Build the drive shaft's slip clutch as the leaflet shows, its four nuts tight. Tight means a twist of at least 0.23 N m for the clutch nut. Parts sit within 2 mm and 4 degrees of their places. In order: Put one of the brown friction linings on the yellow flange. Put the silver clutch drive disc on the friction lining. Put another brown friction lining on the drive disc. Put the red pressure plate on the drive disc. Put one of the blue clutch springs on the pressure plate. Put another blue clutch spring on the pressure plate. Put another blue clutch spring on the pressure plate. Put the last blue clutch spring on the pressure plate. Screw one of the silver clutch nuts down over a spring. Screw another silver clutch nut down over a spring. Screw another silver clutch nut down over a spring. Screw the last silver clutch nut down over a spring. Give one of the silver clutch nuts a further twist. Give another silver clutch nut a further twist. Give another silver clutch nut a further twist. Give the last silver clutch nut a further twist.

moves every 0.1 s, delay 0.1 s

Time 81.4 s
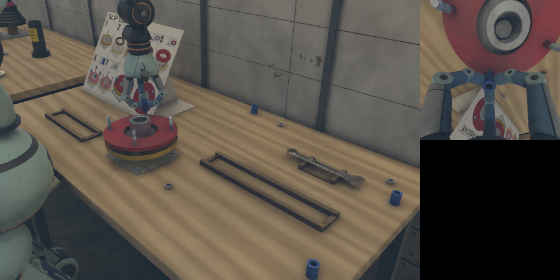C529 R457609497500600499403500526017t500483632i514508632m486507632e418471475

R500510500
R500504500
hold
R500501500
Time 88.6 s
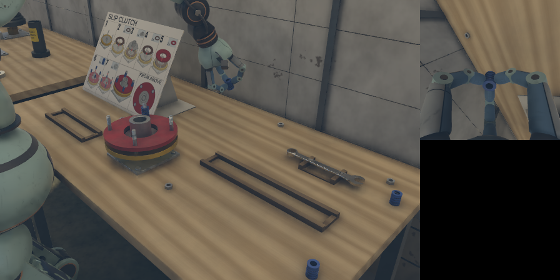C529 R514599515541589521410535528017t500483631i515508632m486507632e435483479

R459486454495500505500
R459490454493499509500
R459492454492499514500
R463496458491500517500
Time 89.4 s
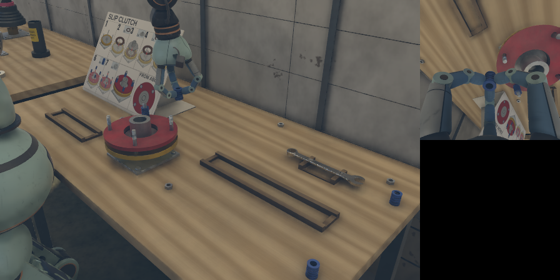C529 R481593480509600503403508522017t500483631i515508632m486507632e417468465

R492515490
R497510496498500503500
hold
hold
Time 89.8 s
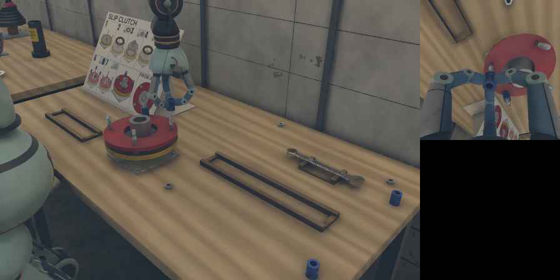C529 R477598476500600499402500522017t500483631i515508632m486507632e421470465

hold
R499505501502500498500
R499509500504500496500
R498510499504500496500
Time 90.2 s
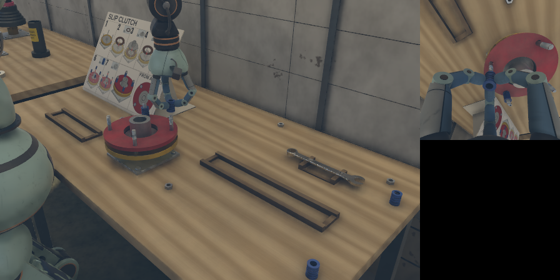C529 R477599477502600501402501522017t500483631i515508632m486507632e422470465

R499509499503500496500
R500510500
R500512500t500504498i491495493m507496495
R500517500
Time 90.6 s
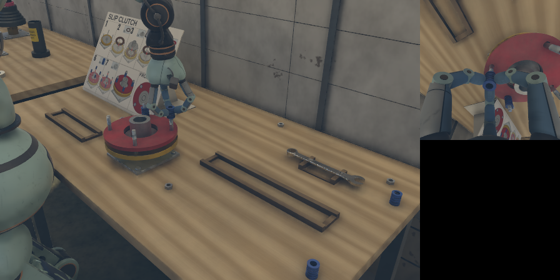C529 R477604476506600504403505522017t500483631i515508632m486507632e423471465

R500520500
R500517500
R500512500
hold
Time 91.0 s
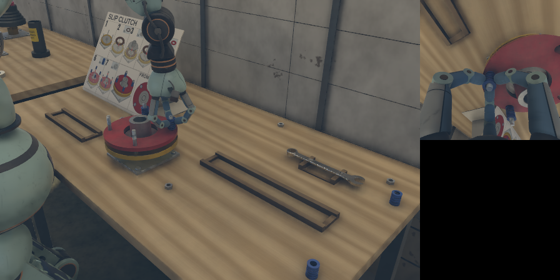C529 R477611476506600504403505522017t500483631i515508632m486507632e429474466

R499501500
hold
hold
Rt500503499i493496496m506497497
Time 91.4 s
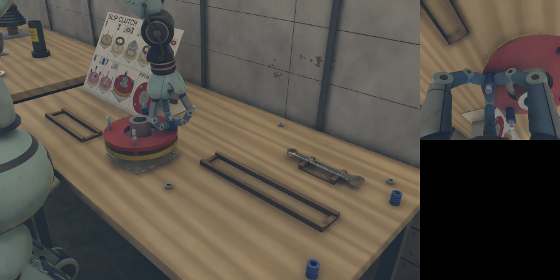C529 R477612476506600504403505522017t500483631i515508632m486507632e429475467

Rt500501500i497499499m502499499
Rt500499500i501501500m499500500
Rt500497500i503502500m497502500
Rt500495500i504502499m496502499
Rm497502500
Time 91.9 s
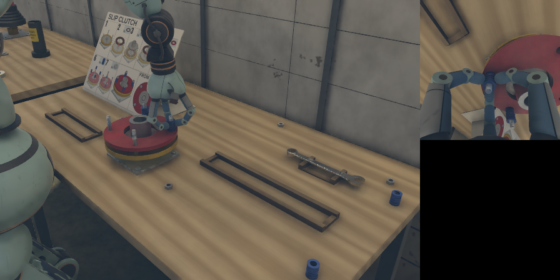C529 R477612476506600504403505522020t500481632i516509632m485508632e429475467

Ri503502500m497502500
Rm497502501
R500498500t500499501
R500489500
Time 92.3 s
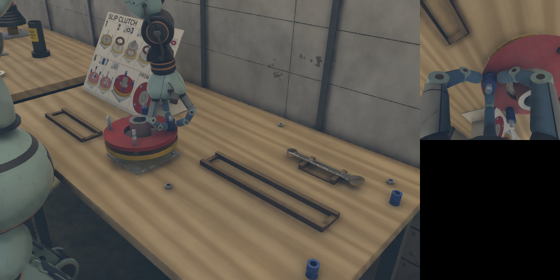C529 R477612476506600504403505522029t500477632i520511632m481510632e429475467

R500479499t500495501i504503501m496503501
R500469493500502498500m496503500
R500463485500505496500
R500466471500508493500
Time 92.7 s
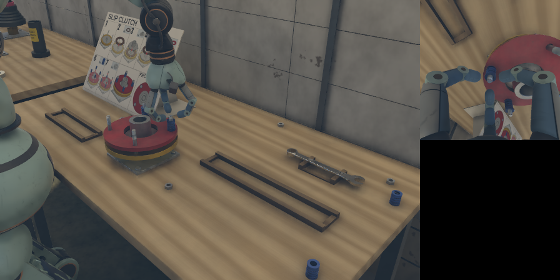C529 R477604475507600504403506523036t500473633i523513633m477513633e422470464

R500474460500511491500
R500486464500511492500
R500496474500508493500
R501501486
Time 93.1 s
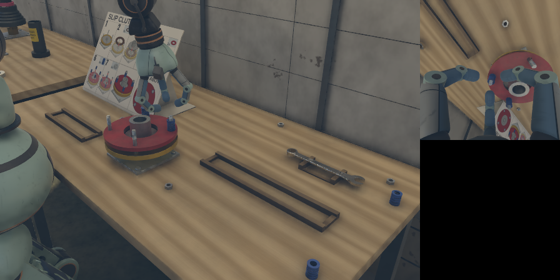C529 R476592461520598503409517537039t500472633i524514633m476514632e409464458

hold
hold
hold
hold
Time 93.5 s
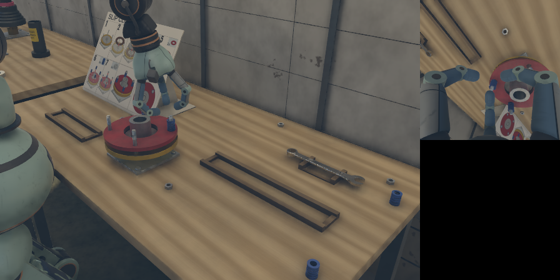C529 R477592457523597502410520540039t500472633i524514633m476514632e409463457

hold
B500498500
B500495500
B500492500
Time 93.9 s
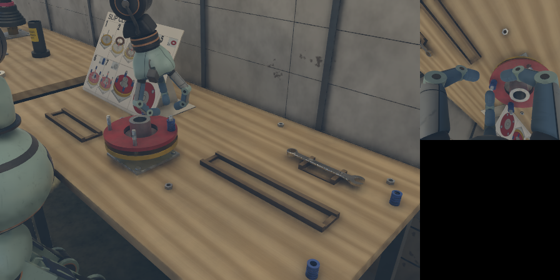C529 R477592457523597502410520539039t500472633i524514633m476514632e409463457

B500489500
B500486500
B500483500
B500479500
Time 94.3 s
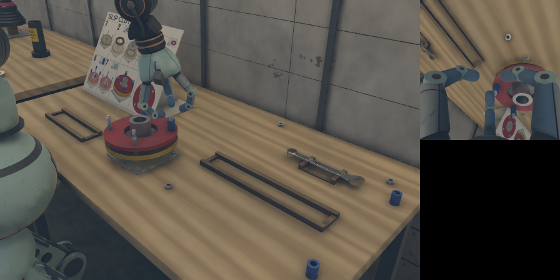C529 R481592453523597502410520539039t500472633i524514633m476514632e412463454

B500477501
B500474501
B500472500
B500469500
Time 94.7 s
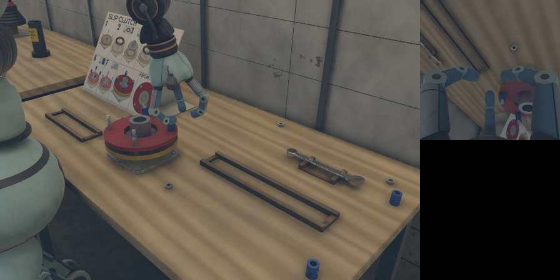C529 R488592446523597502410520539039t500472633i524514633m476514632e419463447

B501467500
B501466500
B500465500
B500464501
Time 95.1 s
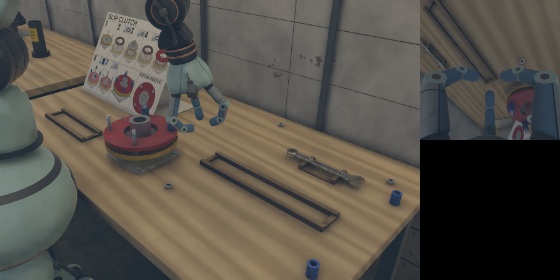C529 R498592435523597502410520539039t500472633i524514633m476514632e428463436

B500462501
B500461500
R500500500 B500461500
B500462501
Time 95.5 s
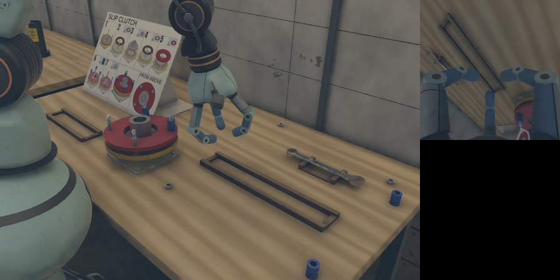C529 R509592423523597502410520539039t500472633i524514633m476514632e440463424

B500461501
B500461500
B501463500
B501464500
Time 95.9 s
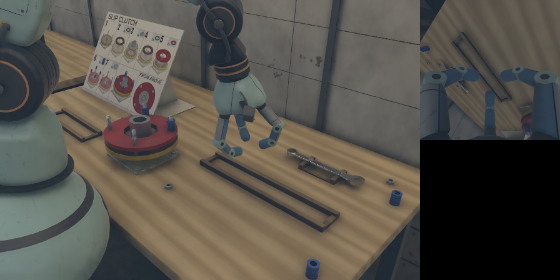C529 R521592410523597502410520539039t500472633i524514633m476514632e451463412

B500464500
B500467501
B500468501
B500470500
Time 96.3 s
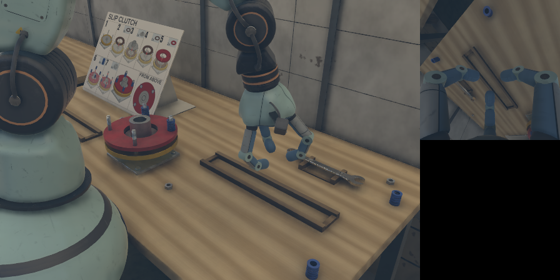C529 R531592400523597502410520539039t500472633i524514633m476514632e462463401

B500473500
B500475500
B500477500
B500480500
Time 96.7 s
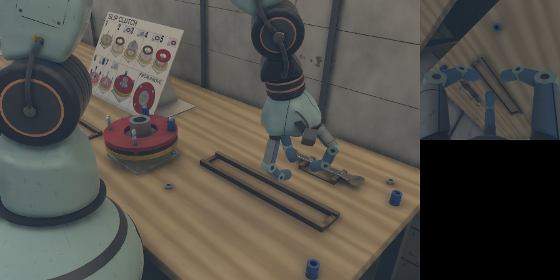C529 R539592391523597502410520539039t500472633i524514633m476514632e470463392

B500484500
B500486500
B500489500
B500493501
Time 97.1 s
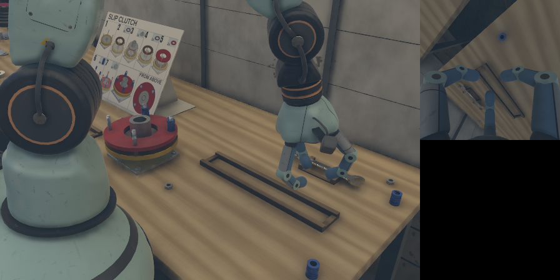C529 R544592386523597502410520539039t500472633i524514633m476514632e476463386

B500497501
hold
hold
hold
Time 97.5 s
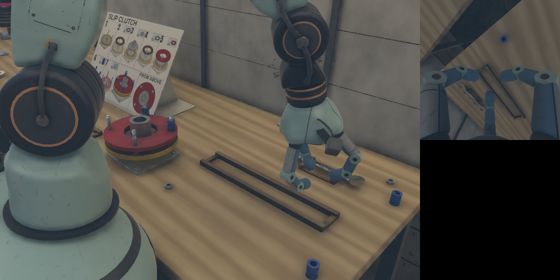C529 R545592386523597502410520539039t500472633i524514633m476514632e477463385

hold
R500500496501507502500
R500500492503517504500
R501504487504528507500
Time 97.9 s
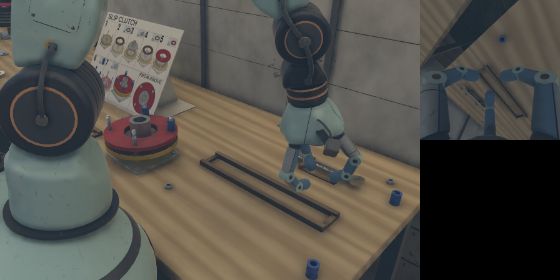C529 R545592384521598502413518546039t500472633i524514633m476514632e477463385

R501510483505536509500
R501525480504543510500
R502538479503545510500
R501548483501539509500
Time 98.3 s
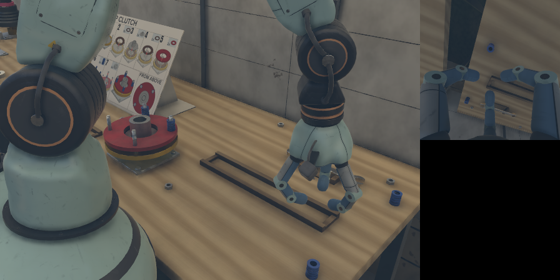C529 R545600377508600500451504587039t500472633i524514633m476514632e486467383

R500550487500529506500
R500541492500517503500
R499527496500508501500
R499513499
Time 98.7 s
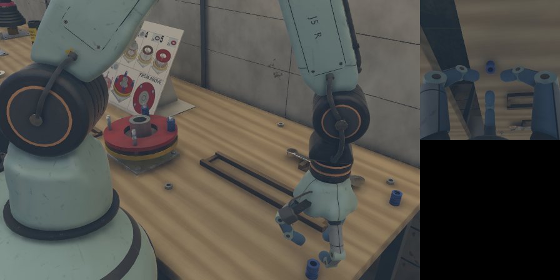C529 R545619372500600500486500599040t500472633i524514633m476514632e505478380

hold
hold
hold
R501507501t500502500
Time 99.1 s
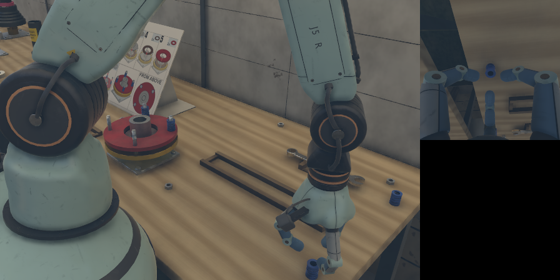C529 R544621372500600500487500599040t500472633i524514633m476514632e508480380

R501514502t500505499i497498499m503498499
R501519502t500502500i498499500m503499500
R501519501t500503499i497498499m503499499
R500515500t500504498i494496497m506497497
